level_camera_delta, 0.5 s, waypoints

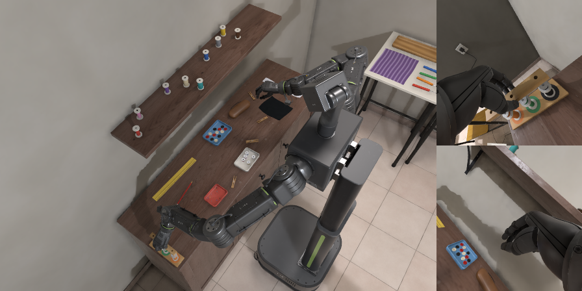R 112 1323 1157, -47 87 15, -83 -50 25, 4, tips 12 31 105, 20 47 105, 5 48 105, -9 34 56, -18 33 50. L -358 1564 525, 0 100 0, 60 0 80, 17, tips 12 -24 105, 20 -54 105, 5 -54 105, -9 -36 47, -18 -35 42. Base. Camera 1903, -6 83 55, 100 7 0

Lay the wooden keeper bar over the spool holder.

R500500500500500500501t500500499i501500501m500500500r500500500l500500500 L497521497501499500485t503483494i499507498m500509497r500500500l500500500 B500500500
